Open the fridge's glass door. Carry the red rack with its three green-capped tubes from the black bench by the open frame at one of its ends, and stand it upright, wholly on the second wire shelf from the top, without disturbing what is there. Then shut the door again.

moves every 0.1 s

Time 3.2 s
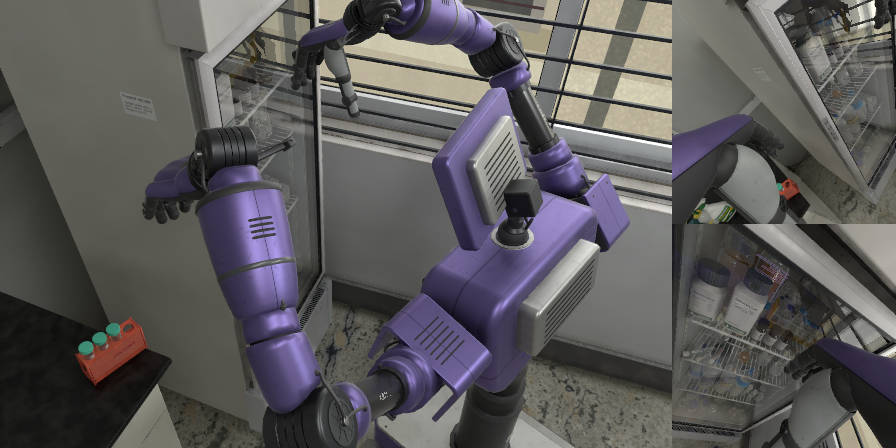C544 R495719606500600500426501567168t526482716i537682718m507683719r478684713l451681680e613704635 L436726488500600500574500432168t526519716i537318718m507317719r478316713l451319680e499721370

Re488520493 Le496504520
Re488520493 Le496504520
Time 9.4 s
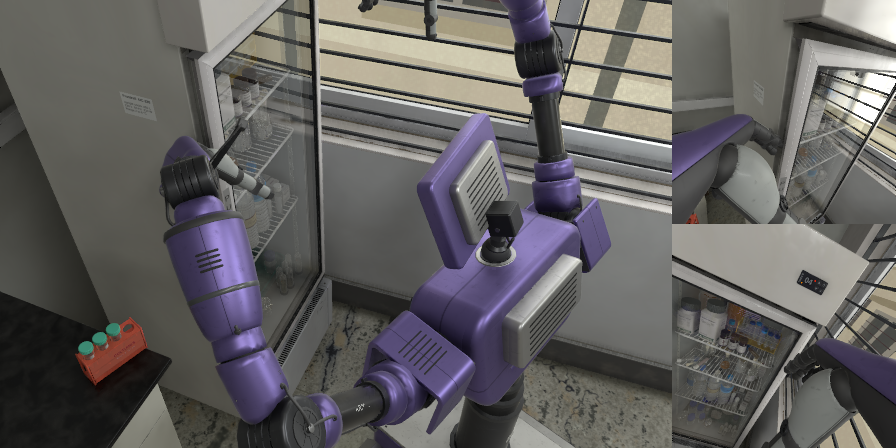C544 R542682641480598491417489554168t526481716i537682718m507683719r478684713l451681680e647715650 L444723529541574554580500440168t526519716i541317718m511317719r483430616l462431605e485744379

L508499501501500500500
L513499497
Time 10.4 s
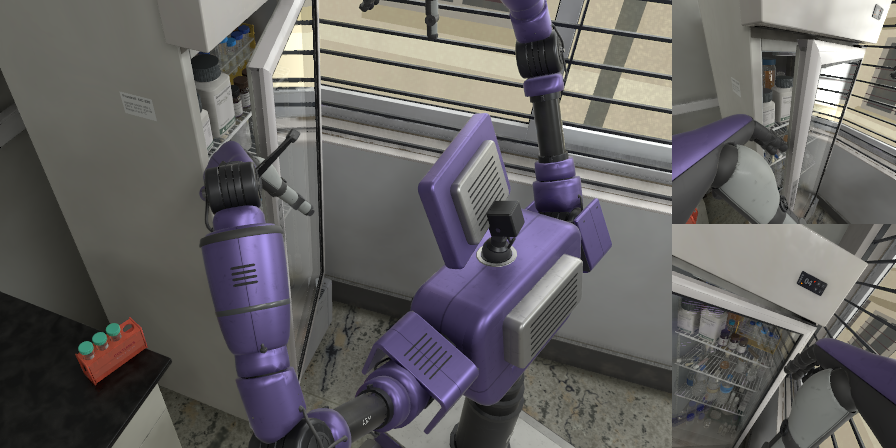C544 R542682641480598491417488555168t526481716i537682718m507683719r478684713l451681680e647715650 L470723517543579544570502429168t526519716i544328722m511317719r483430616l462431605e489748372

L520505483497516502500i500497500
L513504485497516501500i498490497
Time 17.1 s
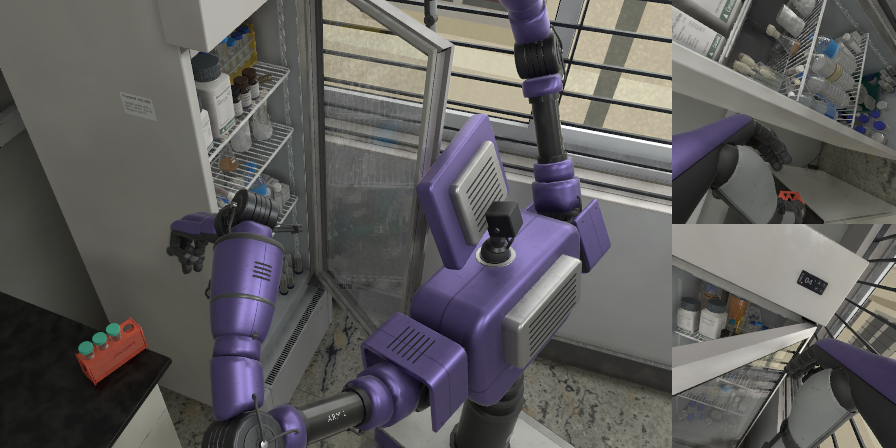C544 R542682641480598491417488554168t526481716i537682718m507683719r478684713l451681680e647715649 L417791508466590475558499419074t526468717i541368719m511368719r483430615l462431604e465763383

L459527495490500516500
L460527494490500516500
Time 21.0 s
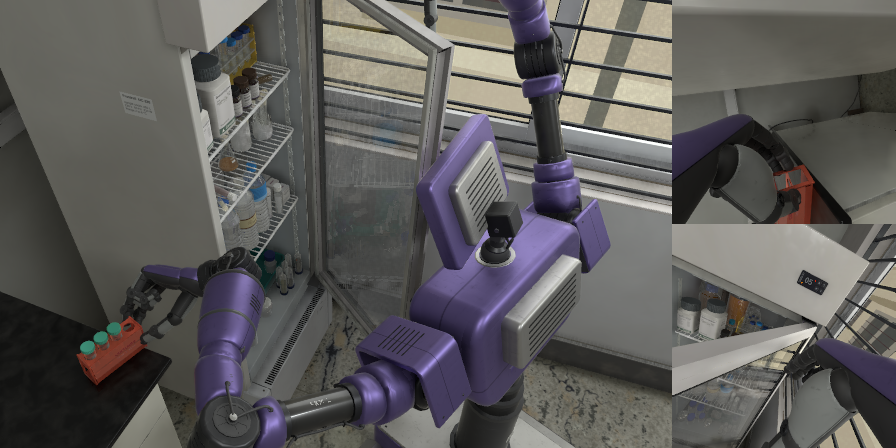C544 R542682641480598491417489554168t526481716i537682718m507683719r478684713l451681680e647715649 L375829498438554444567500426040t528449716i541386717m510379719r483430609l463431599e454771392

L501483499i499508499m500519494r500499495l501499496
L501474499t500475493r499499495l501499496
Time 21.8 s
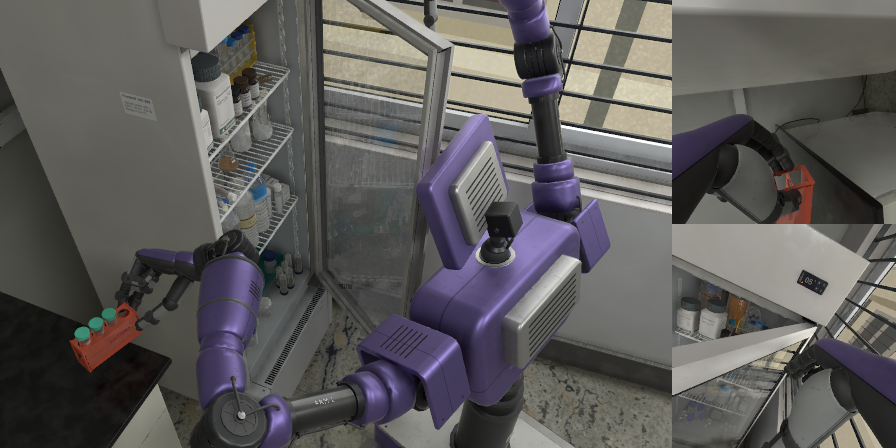C544 R542682641480598491417489554168t526481716i537682718m507683719r478684713l451681680e647715649 L375814498438555444567500426040t528449717i541387718m511380720r483427599l462428590e458766391

Lr499497498l500499499
hold
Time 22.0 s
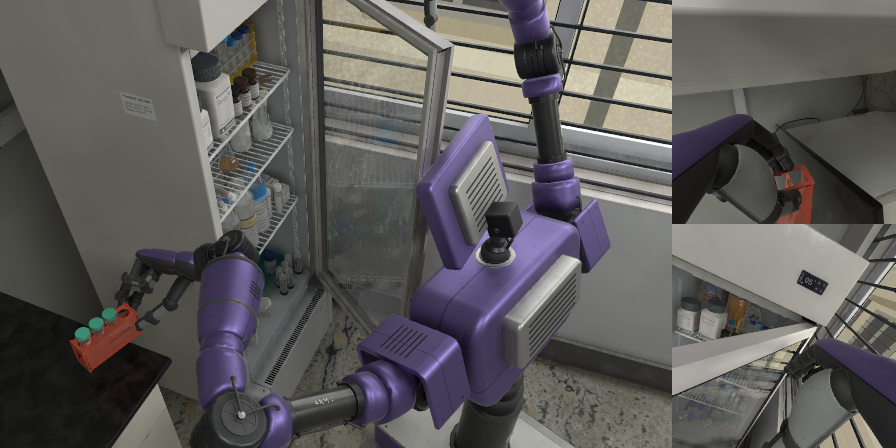C544 R542682641480598491417489554168t526481716i537682718m507683719r478684713l451681680e647715649 L375814498438555444567500426040t528449717i541387718m511380720r483426598l461427589e458766391

L505496499
L514492499500501500500e497496508
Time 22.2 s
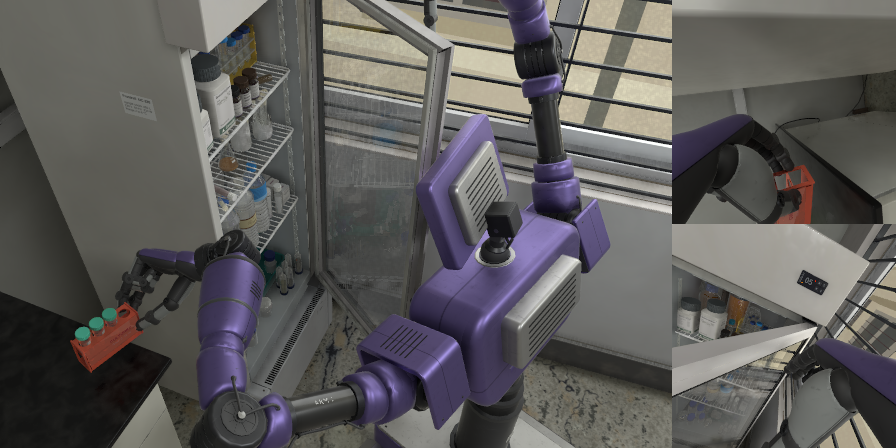C544 R542682641480598491417489554168t526481716i537682718m507683719r478684713l451681680e647715649 L376813498438555444567500426040t528449717i541387718m511380720r482425598l461427589e458766391

L527486501500503500500
L538482502500504499500
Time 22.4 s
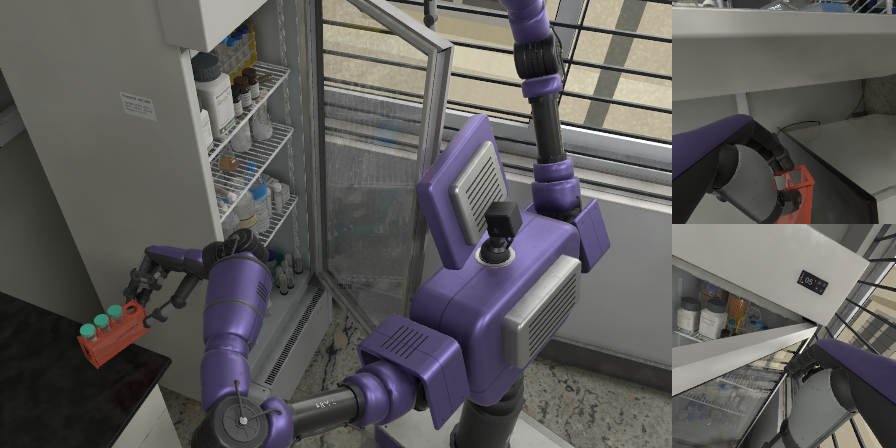C544 R542682641481598491417489554168t526481716i537682718m507683719r478684713l451681680e647715649 L383810499436555446565501424040t528449717i541387718m511380720r482425598l461427589e458766390

L545479504500504499500t498475493
L549479507500504499500
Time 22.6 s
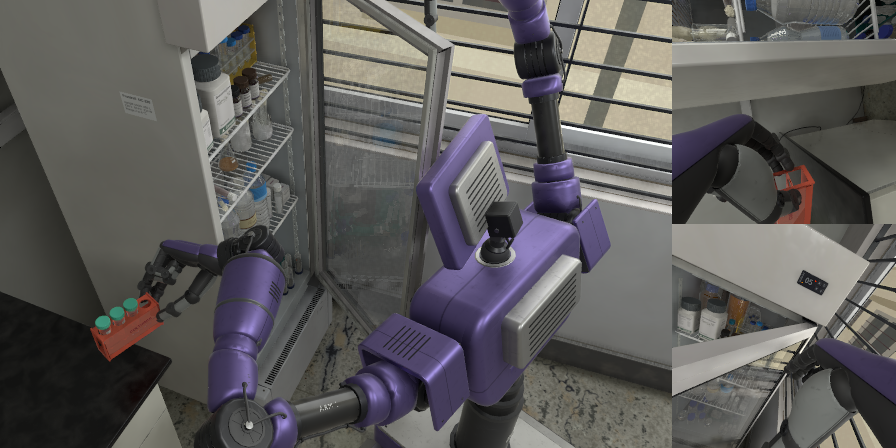C544 R542682640481598491417489554168t526481716i537682718m507683719r478684713l451681680e647715649 L392806500434555450561501421040t528449717i541387718m511380720r482425598l461427589e461765388

L550480511499504499500
L549481514499504498500e505471520
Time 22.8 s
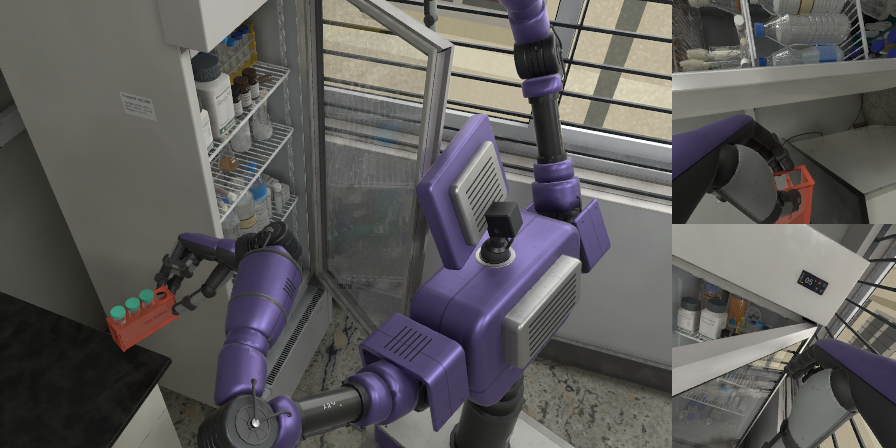C544 R542682641481598491417489554168t526481716i537682718m507683719r478684713l451681680e647715649 L403802504431555452558501418040t527450717i541387718m511380720r482425598l461427589e463761388

L548482517499505498500
L548484519499505498500
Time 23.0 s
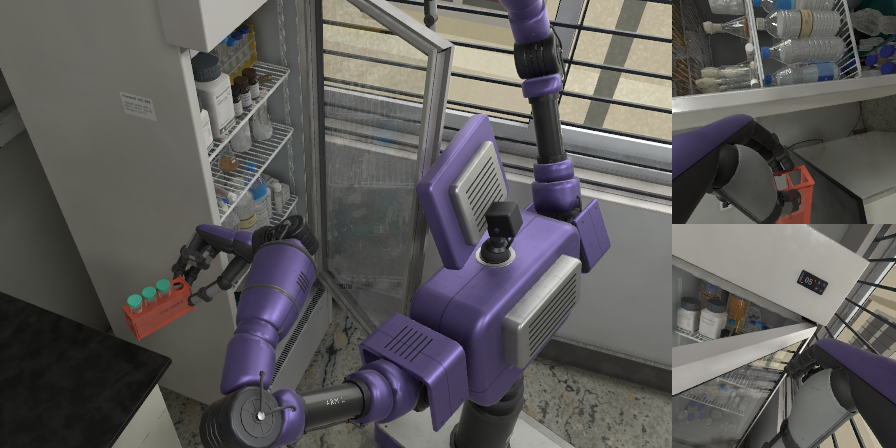C544 R542682641481598491417489554168t526481716i537682718m507683719r478684713l451681680e647715649 L413798508429555456554501416040t527450717i541387718m511380720r482425598l461427589e465756390

L547484521500505498500
L546483523500506498500
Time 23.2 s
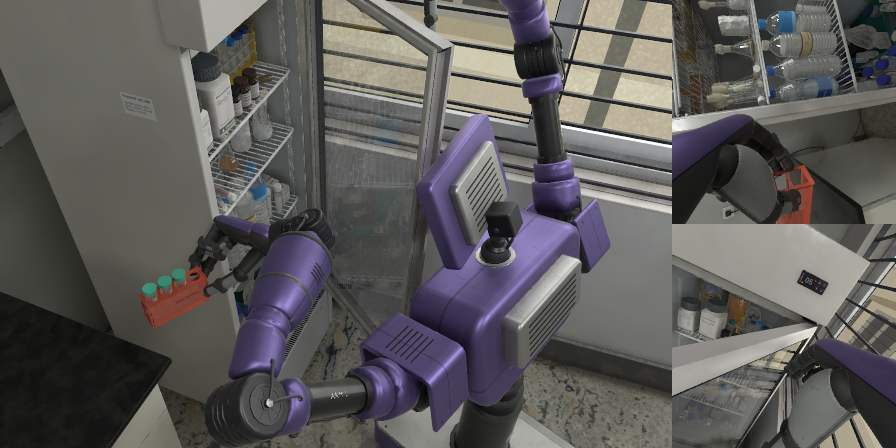C544 R542682641481598491417489554168t526481716i537682718m507683719r478684713l451681680e647715649 L423795513428556459550501413040t527450717i541387718m511380720r482425598l461427589e468749393

L545482524500507498500e507471526
L545481525500508499500e507474525
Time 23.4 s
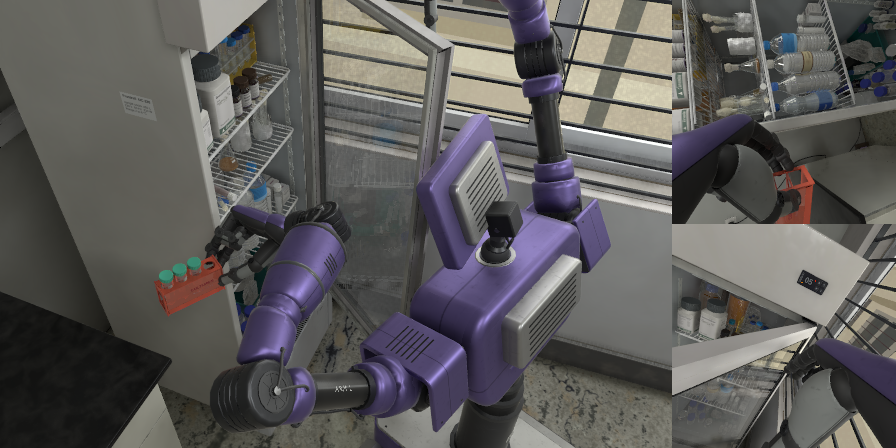C544 R542682641480598491417489554168t526481716i537682718m507683719r478684713l451681680e647715649 L432791519425556463544500410040t527450717i541387718m511380720r482425598l461427589e471743397

L544480524500509499500e507477521
L545480521500511498500
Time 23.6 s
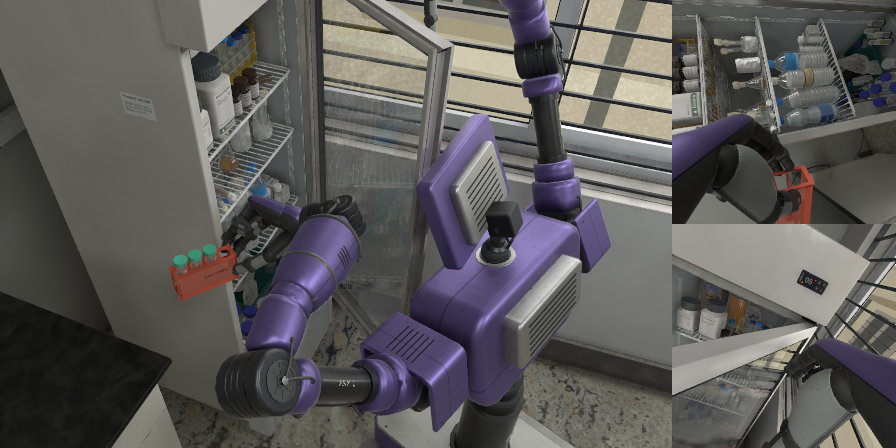C544 R542682641481598491417489554168t526481716i537682718m507683719r478684713l451681680e647715649 L441787525423555469538500407040t527450717i541387718m511380720r482425598l461427589e474738400

L545479517500514498500
L545479513500516499500
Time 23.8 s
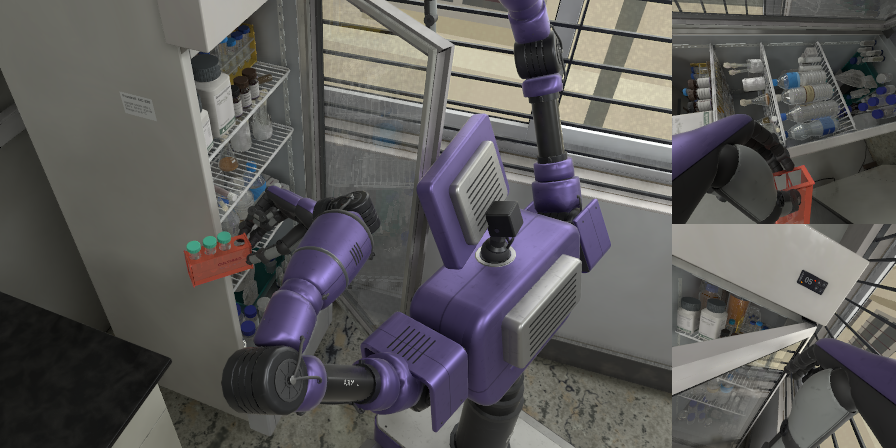C544 R542682641481598491417489554168t526481716i537682718m507683719r478684713l451681680e647715649 L451783529420555477527499404040t527450717i541387718m511380720r482425598l461427589e477735400

L543480511501517499500e497506495
L540481509501517498500
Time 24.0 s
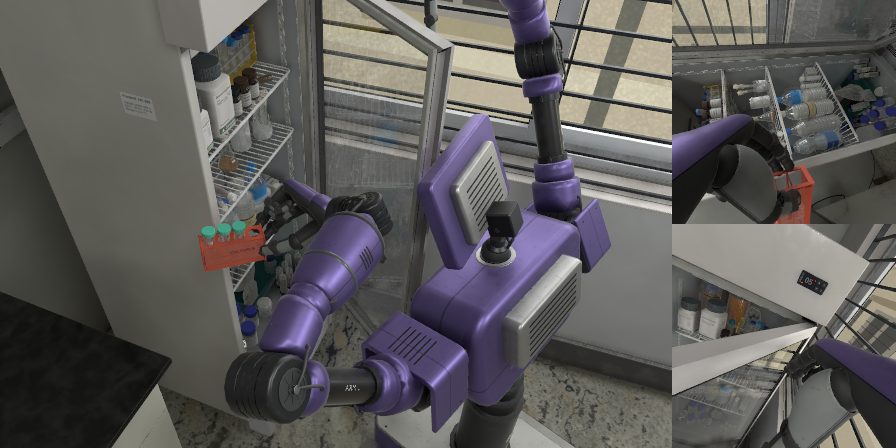C544 R542682641481598491417489554168t526481716i537682718m507683719r478684713l451681680e647715649 L460779533417555488514499401040t527450717i541387718m511380720r482425598l461427589e478735397

L536484509500517498500t498475492i499506498m500520492
L534485511500517498500
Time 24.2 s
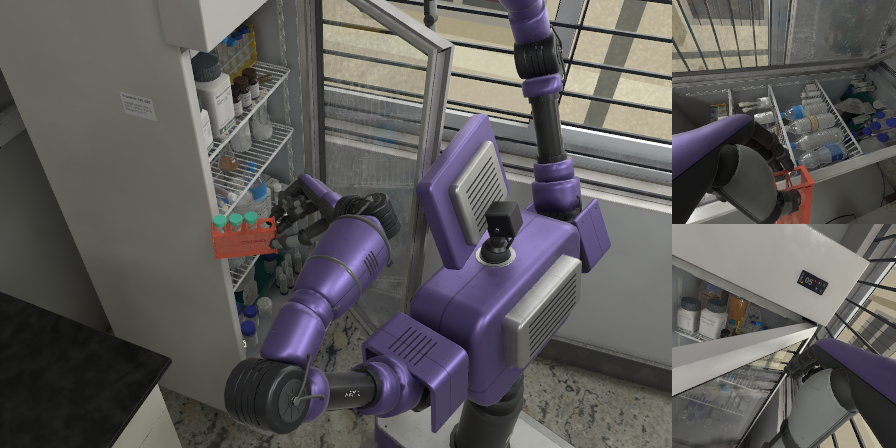C544 R542682641481598491417489554168t526481716i537682718m507683719r478684713l451681680e647715649 L468776536417555498501499400040t527450717i541388718m511380720r482425598l461427589e479737394

L531487516501517498500
L526489523501517498500e483510508
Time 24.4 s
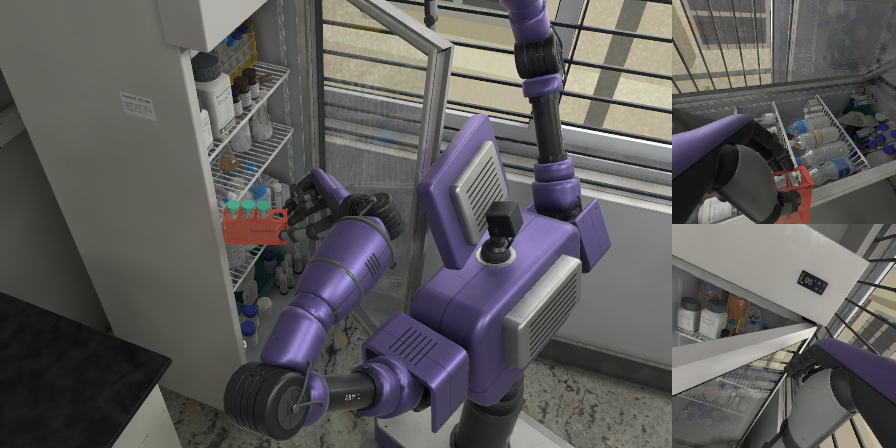C544 R542682640480598491417489554168t526481716i537682718m507683719r478684713l451681680e647715649 L474773541417555509489499401040t526450717i541388717m511380719r482425598l461427589e478739392

L518494532501515498500e481505519
L509499541501512498500e483497528
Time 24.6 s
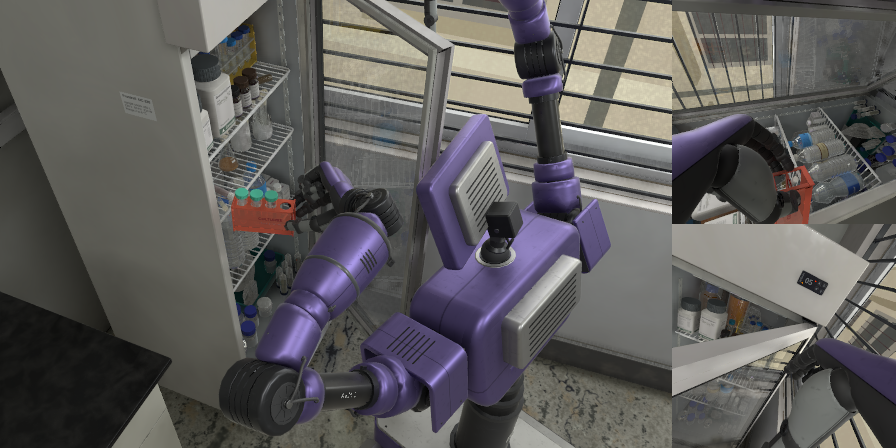C544 R542682640480598491417488554168t526481716i537682718m507683719r478684713l451681680e647715649 L477772549419556517479499402040t526450717i541388717m511380719r482425598l461427589e476739395

L503501546501510499500e484493534
L499502547501508500500e485492537
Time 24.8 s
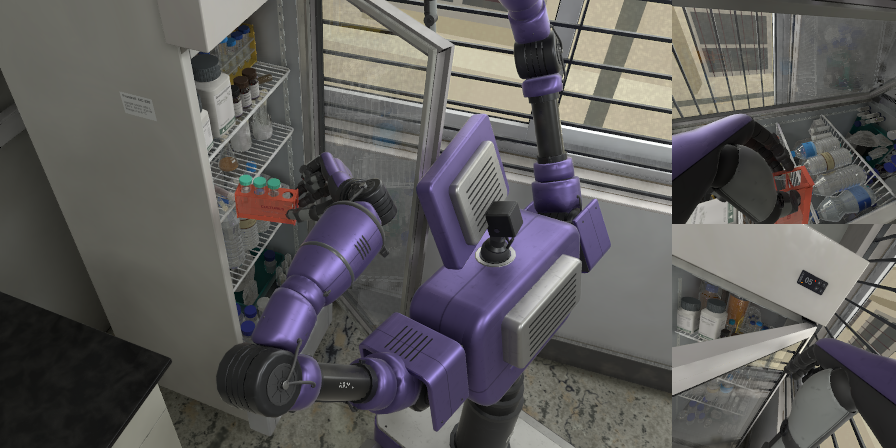C544 R542682641480598491417489554168t526481716i537682718m507683719r478684713l451681680e647715649 L477773560421557521473498404040t526450717i541388717m511380719r482425598l461427589e474737401

L497501542501507500500e485495534
L498500536502508500500
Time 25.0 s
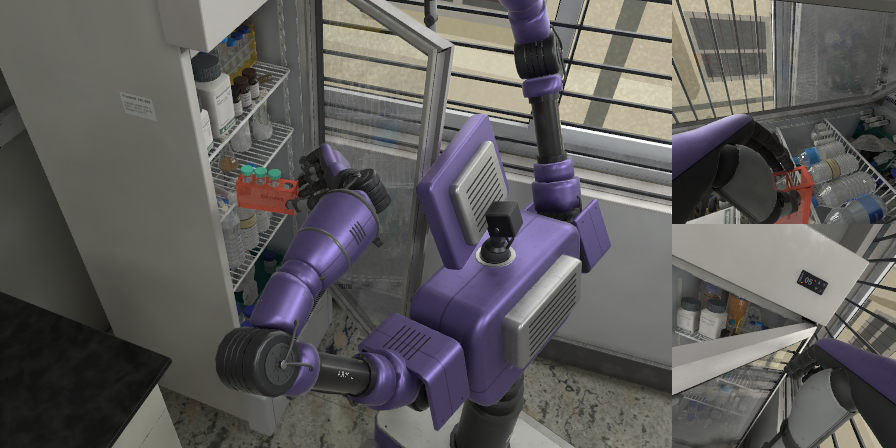C544 R542682641480598491417489554168t526481716i537682718m507683719r478684713l451681680e647715649 L476773569422557524469497405040t526450717i541388717m511380719r482425598l461427589e473733409

L500497526503508500500
L502495516503507500500
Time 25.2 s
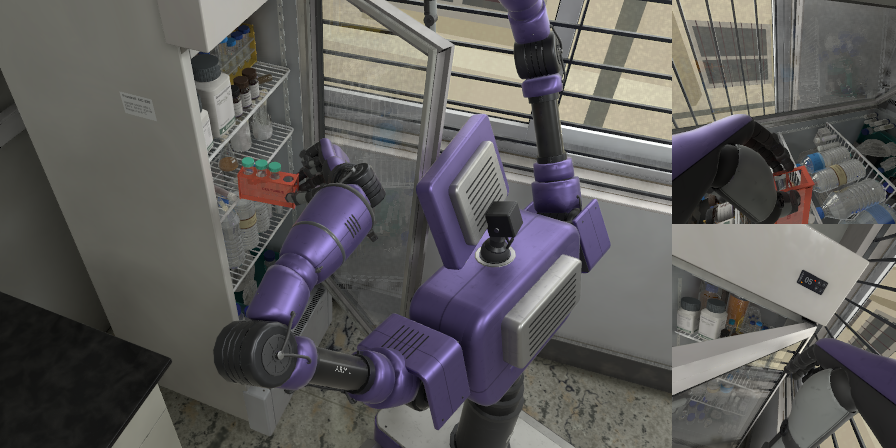C544 R542682641480598491417489554168t526481716i537682718m507683719r478684713l451681680e647715649 L477773574423558528465498406040t526450717i541388717m511380719r482425598l461427589e472733412

L503495508503506500500t500474493i499505499
hold
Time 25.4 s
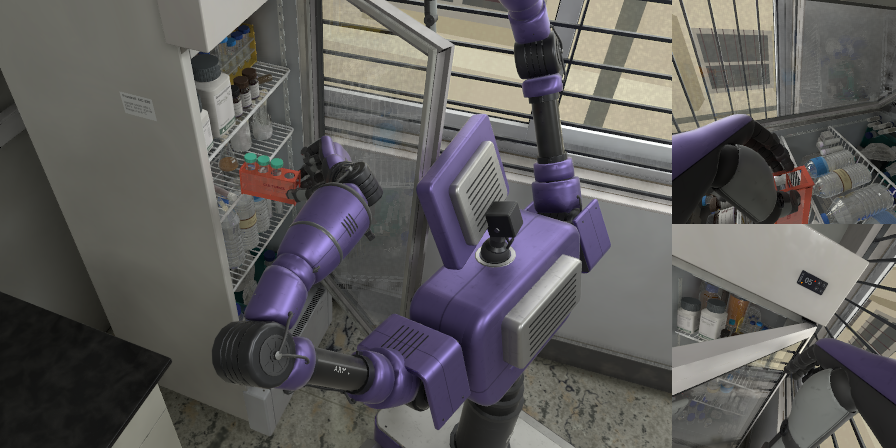C544 R542682641480598491417488554168t526481716i537682718m507683719r478684713l451681680e647715649 L477772576424557531462499408040t526450717i541388718m511380719r482425598l461427589e471734413

hold
L500499500
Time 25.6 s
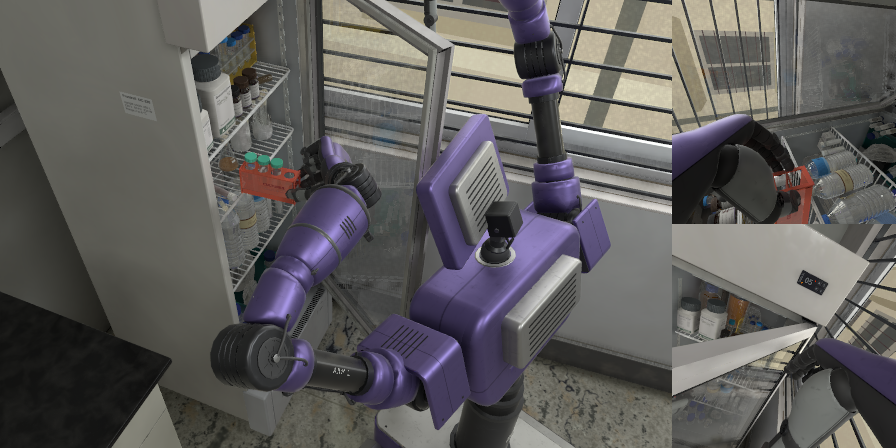C544 R542682641480598491417488554168t526481716i537682718m507683719r478684713l451681680e647715649 L477772576424557532461499408040t526450717i541388718m511380719r482425598l461427589e470735412

hold
hold
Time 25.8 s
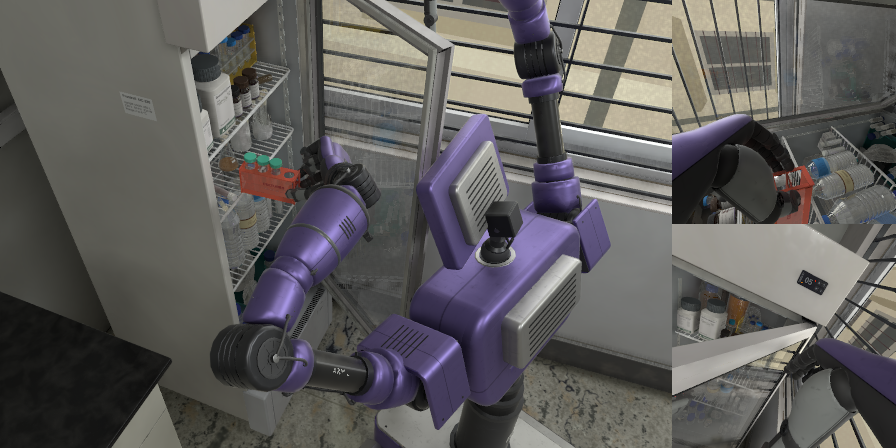C544 R542682641480598491417489554168t526481716i537682718m507683719r478684713l451681680e647715649 L477772576424557532461500408040t526450717i541388718m511380719r482425598l461427589e470735412

hold
hold
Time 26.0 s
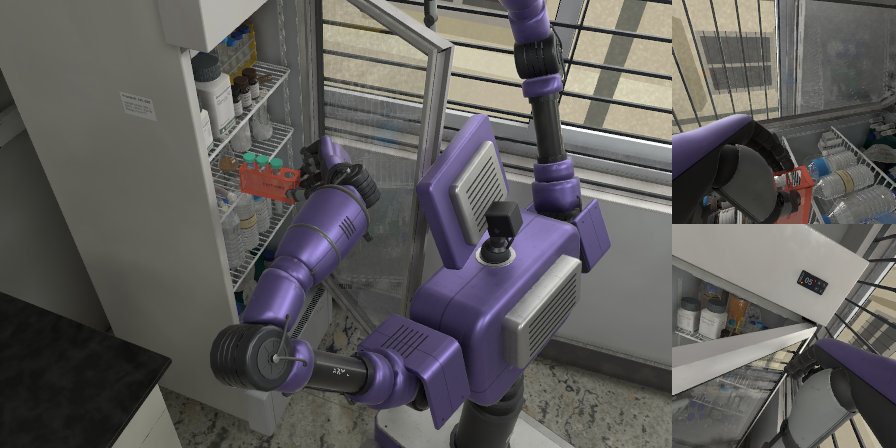C544 R542682641480598491417489554168t526481716i537682718m507683719r478684713l451681680e647715649 L477772576424557532461500408040t526450717i541388718m511380719r482425598l461427589e470735412

hold
L494500505500502500500
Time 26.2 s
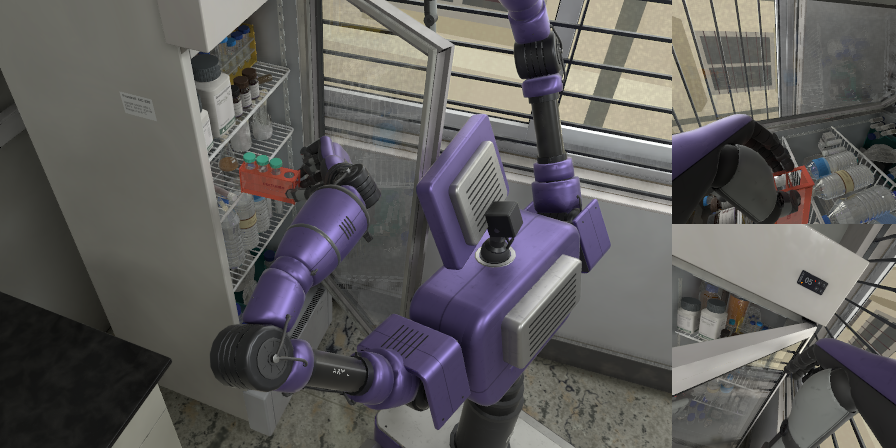C544 R542682641480598491417489554168t526481716i537682718m507683719r478684713l451681680e647715649 L477772576424557532460500408040t526450717i541388718m511380719r482425598l461427589e470735412

L485501510500503500500
L476503515500504500500e478516514
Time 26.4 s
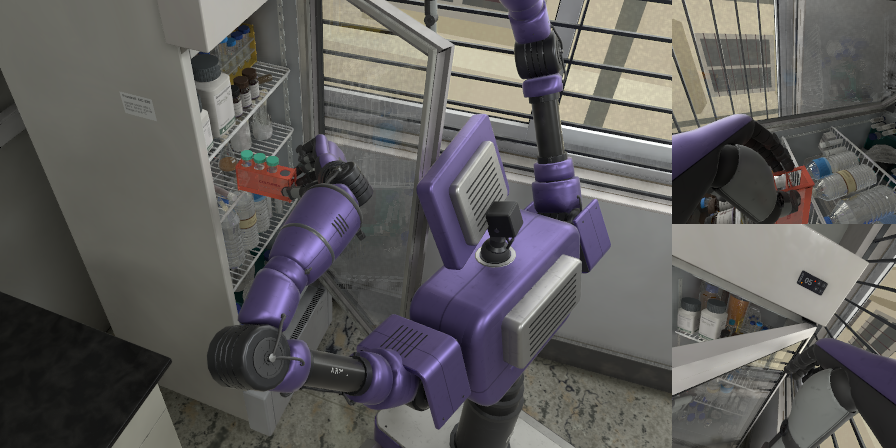C544 R542682641480598491417488554168t526481716i537682718m507683719r478684713l451681680e647715649 L472773579425557534458499409040t526450717i541388718m511380719r482425598l461427589e468736413

L471503518501505499500
L469503519501505499500t501474493m499520492
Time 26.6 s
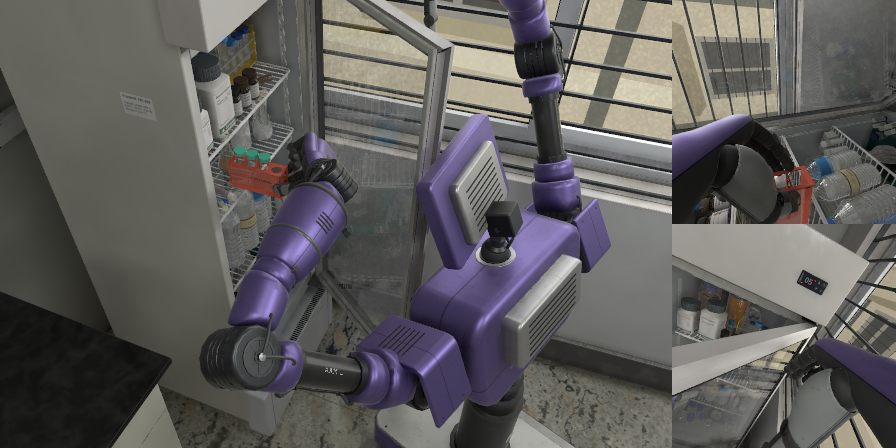C544 R542682641480598491417488554168t526481716i537682718m507683719r478684713l451681680e647715649 L466774584427558536455500411040t526450717i541388718m511380719r482425598l461427589e464740414

L469503517501504500500
L470502515501503500500
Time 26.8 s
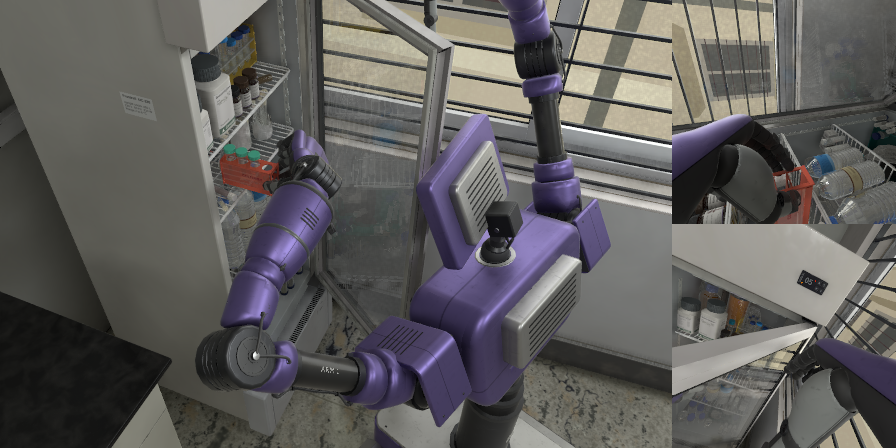C544 R542682641480598491417488554168t526481716i537682718m507683719r478684713l451681680e647715649 L459775588429559538453499412040t526450717i541388718m511380719r482425598l461427589e461742416

L471501514e483514515
L470502513502501501500
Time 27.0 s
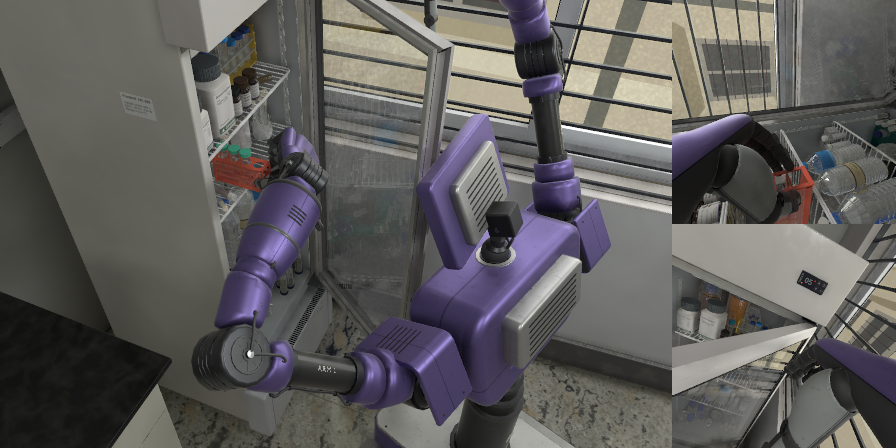C544 R542682641480598491417488554168t526481716i537682718m507683719r478684713l451681680e647715649 L452776591430560539452500413040t526450717i541388718m511380719r482425598l461427589e458745417

L470502512
L471501511
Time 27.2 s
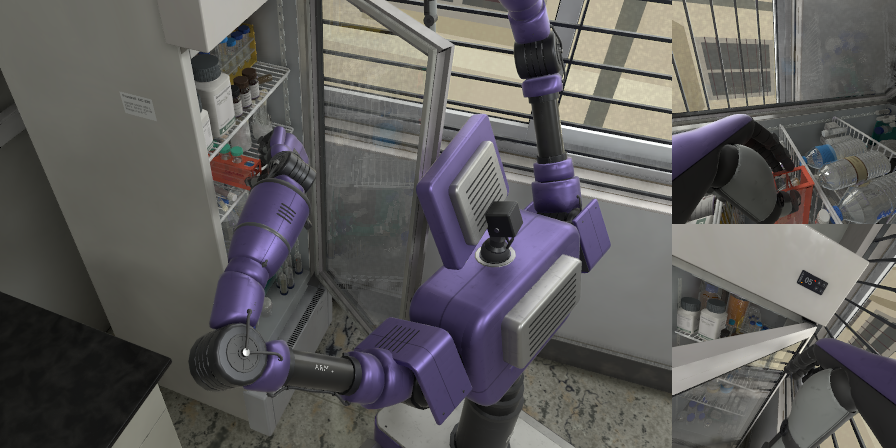C544 R542682641480598491417488554168t526481716i537682718m507683719r478684713l451681680e647715649 L445777594430559539451500413040t526450717i541388718m511380719r482425598l461427589e456746419

L472501511
L474502511
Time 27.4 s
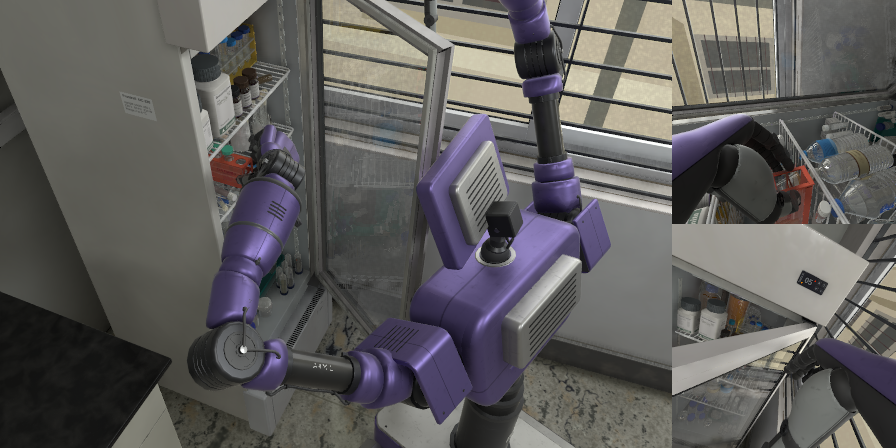C544 R542682641480598491417488554168t526481716i537682718m507683719r478684713l451681680e647715649 L439777596430559539451500413040t526450717i541388718m511380719r482425598l461427589e455748420

L477504510e488510517
L485506505501500501500
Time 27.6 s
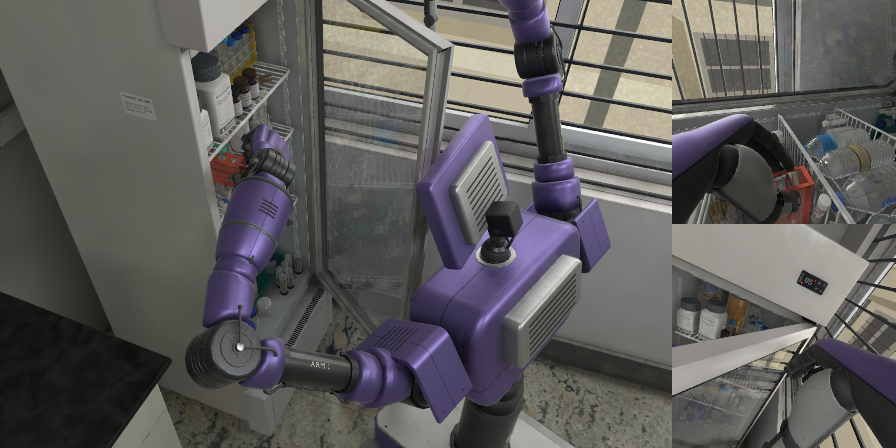C544 R542682641480598491417488554168t526481716i537682718m507683719r478684713l451681680e647715649 L434779598430560539451500413040t526450717i541388718m511380719r482425598l461427589e453749422

L493508501501500500500t500480495i499504499m500516494
L499503499t500493499i500501500m500505499
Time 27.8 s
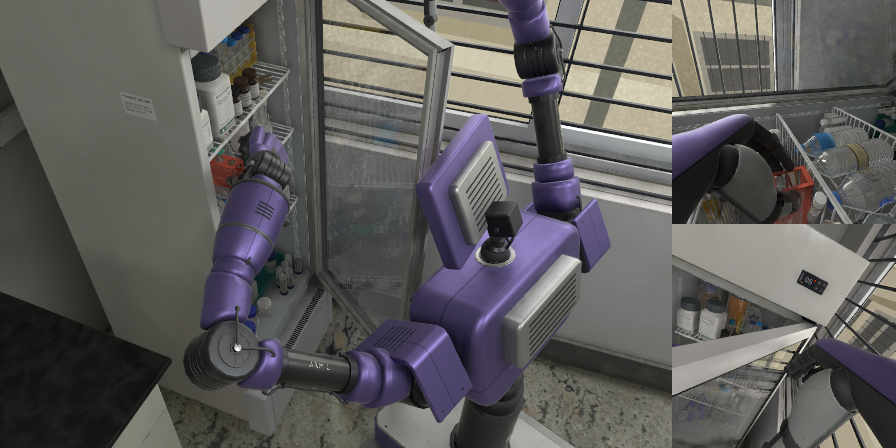C544 R542682641480598491417489554168t526481716i537682718m507683719r478684713l451681680e647715649 L433781599430560539451501413040t526450717i541388718m511380719r482425598l461427589e452750423

Lt500501500i500499500m500499500l500500501
Lt500502500i500497500m500498500l500500501
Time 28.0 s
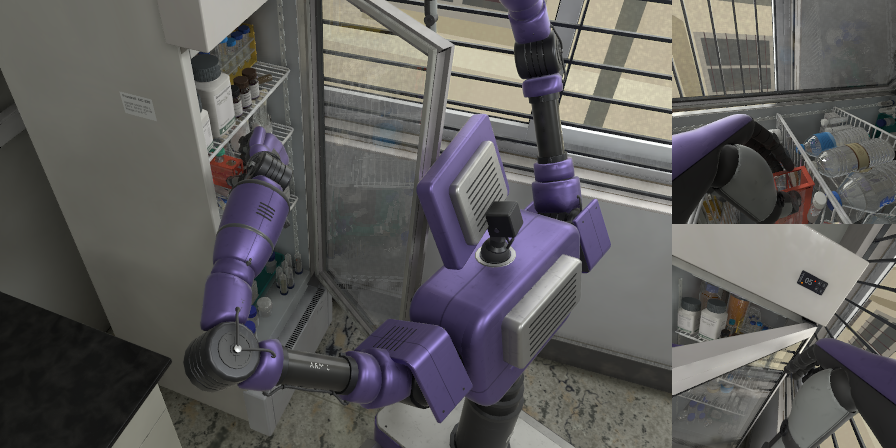C544 R542682640480598491417488554168t526481716i537682718m507683719r478684713l451681680e647715649 L433780599430559540451501413043t526452717i541387718m511379720r482425598l461427589e452751422

Lt500503499i500496500m500497499l501500500
Lt500504499i500495500m500497499l501500500
